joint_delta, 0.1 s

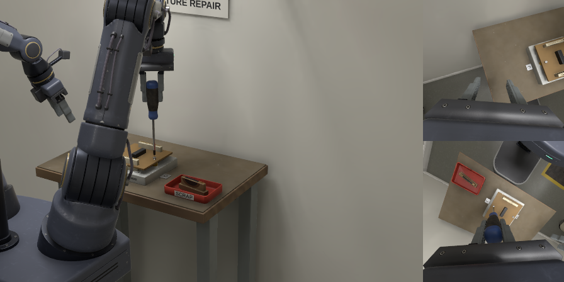R joints -37 32 -13 79 -11 79 -5, 473 -51 217, 0 0 -100, -56 83 0, 29. L joints 40 13 39 115 -30 34 -7, 462 245 119, 39 -16 -91, -37 -93 0, 58. Torso joints 490. Base. Camera -914 -1062 769, 80 48 -37, 52 -86 0

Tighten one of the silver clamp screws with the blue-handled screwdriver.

R541498563498469506238471 B500500500
